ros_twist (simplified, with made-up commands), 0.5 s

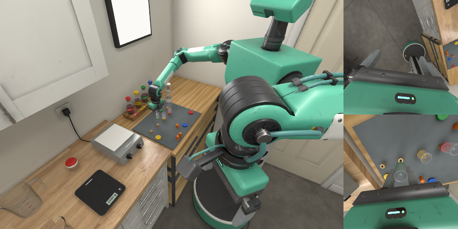R 507 -376 133, 0 0 -100, -84 -54 0, 33. L 542 450 589, 0 0 -100, 0 -100 0, 110. Base. Camera 689 583 932, -23 -74 -64, -95 30 -1

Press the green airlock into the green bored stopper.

right_twist: {linear: {x: 0.016, y: -0.171, z: 0.156}, angular: {x: 0.00, y: 0.00, z: 0.00}}
right_gripper: {position: 0.000}
left_twist: {linear: {x: 0.000, y: 0.000, z: 0.000}, angular: {x: 0.00, y: 0.00, z: 0.00}}
left_gripper: {position: 0.110}
cmd_vel: {linear: {x: 0.000, y: 0.000}, angular: {z: 0.000}}
